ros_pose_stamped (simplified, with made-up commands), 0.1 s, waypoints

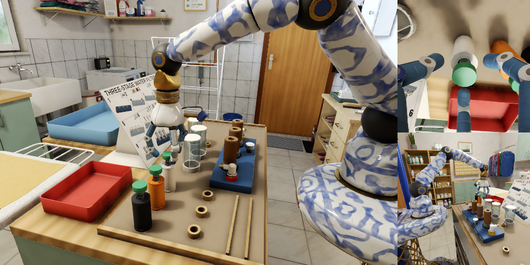R 584 88 126, 0 0 -100, 36 93 0, 55, tips 0 -36 146, 31 18 146, -31 18 146. Base. Camera 348 620 422, 25 -89 -37, -96 -28 2
pose: {position: {x: 0.5840, y: 0.0884, z: 0.1259}, orientation: {x: 0.184, y: 0.983, z: 0.001, w: 0.002}}
gripper: {position: 0.0552}
thumb: {thumb_x: 0.0000, thumb_y: -0.0356, thumb_z: 0.1460}
index: {index_x: 0.0305, index_y: 0.0179, index_z: 0.1464}
middle: {middle_x: -0.0309, middle_y: 0.0180, middle_z: 0.1463}
base: {forward: 0.0000, left: 0.0000, turn_left: 0.000}

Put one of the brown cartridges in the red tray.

pose: {position: {x: 0.5841, y: 0.0883, z: 0.1261}, orientation: {x: 0.184, y: 0.983, z: 0.001, w: 0.002}}
gripper: {position: 0.0606}
thumb: {thumb_x: 0.0000, thumb_y: -0.0379, thumb_z: 0.1459}
index: {index_x: 0.0331, index_y: 0.0196, index_z: 0.1463}
middle: {middle_x: -0.0336, middle_y: 0.0197, middle_z: 0.1462}
base: {forward: 0.0001, left: 0.0005, turn_left: 0.000}
